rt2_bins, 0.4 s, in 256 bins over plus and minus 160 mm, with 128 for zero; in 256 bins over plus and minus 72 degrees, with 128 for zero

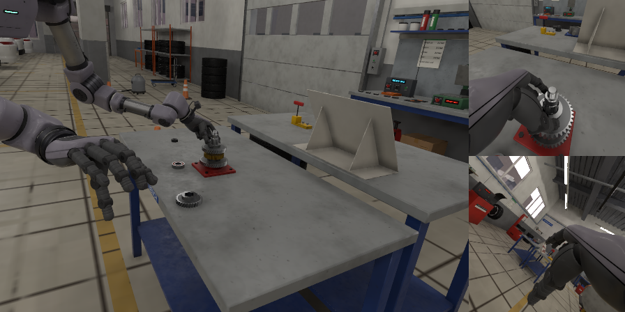R 536 -239 259, 66 -27 -70, 68 -19 71, 96, tips 15 -12 123, 26 105 124, 5 106 125, -16 106 122, -40 102 103. L 472 517 112, 56 -16 -82, -17 -98 7, 30, tips 16 -15 125, 23 -76 125, 5 -45 63, -12 -43 56, -28 -40 51. Base. Camera 767 -606 484, -17 92 -34, 98 20 7

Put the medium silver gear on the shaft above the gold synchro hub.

0 128 128 128 128 128 128 0 128 128 128 128 128 128 128 128 128 128 128 128 128 128 128 124 127 137 128 129 127 148 128 136 128 129 120 128 128 129 132 128 129 132 128 130 131 128 128 128
